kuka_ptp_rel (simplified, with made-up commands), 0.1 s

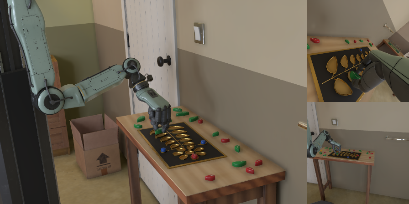R joints -69 -2 108 -35 -93 67, 333 347 38, -1 -1 -100, 100 -8 -1, 9, tips 20 36 148, 21 74 150, 8 53 81, -13 50 71. Torso joints 726. Base. Camera 1219 -773 575, -60 74 -29, 79 61 -7

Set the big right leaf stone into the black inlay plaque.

PTP_REL {A1 -0.06, A2 0.02, A3 -0.53, A4 0.00, A5 0.39, A6 0.35}
GRIP(0.0)
